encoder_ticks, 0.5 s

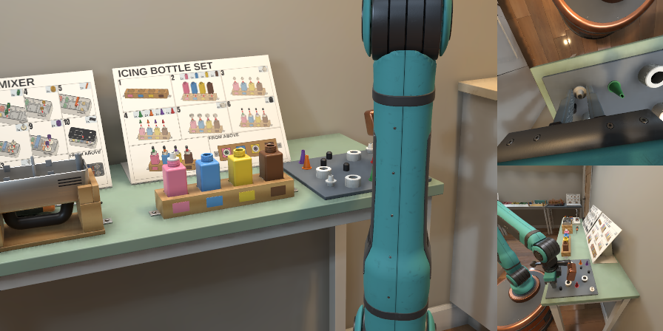R joints 56 -14 127 0 67 -33, 297 -357 32, 0 0 -100, 39 92 0, 23. Camera -494 848 506, 70 -64 -31, -68 -73 -4
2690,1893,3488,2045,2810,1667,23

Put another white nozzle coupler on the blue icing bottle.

2584,1841,3448,2045,2902,1772,0
